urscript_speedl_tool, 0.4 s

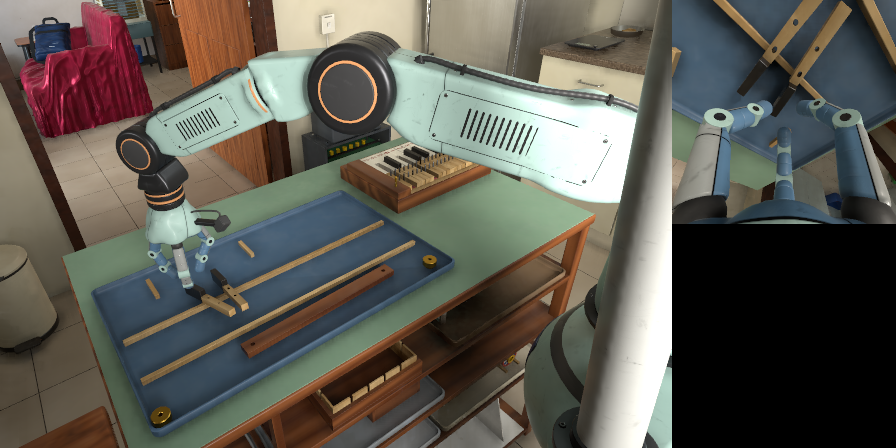R -297 527 667, -1 100 1, -66 0 -75, 33, tips 0 -24 146, 21 12 146, -21 12 147. Base. Camera 1415, -3 55 84, 100 5 0

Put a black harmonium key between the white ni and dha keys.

speedl(in_tool([0.001, -0.001, 0.069, 0.00, 0.00, 0.00]), a=5)
rq_move(197)
set_thumb([0.000, 0.000, 0.000])
set_index([0.000, 0.000, 0.000])
set_middle([0.000, 0.000, 0.000])
set_base([0.000, 0.000, 0.000])
